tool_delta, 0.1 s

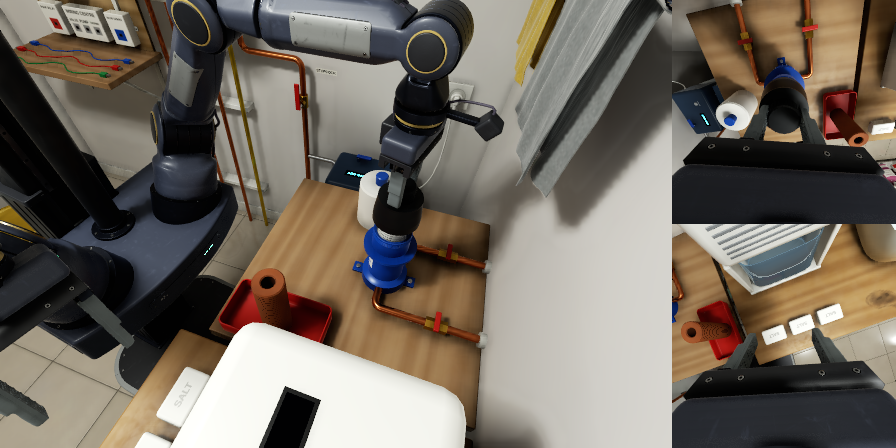R -250 357 115, 32 92 -23, -58 0 -82, 79. L 112 369 398, 0 100 1, -56 0 -83, 43. Camera 615, 1 75 66, 100 -2 0

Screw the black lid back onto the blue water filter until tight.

R500500500 L499500524500500500487
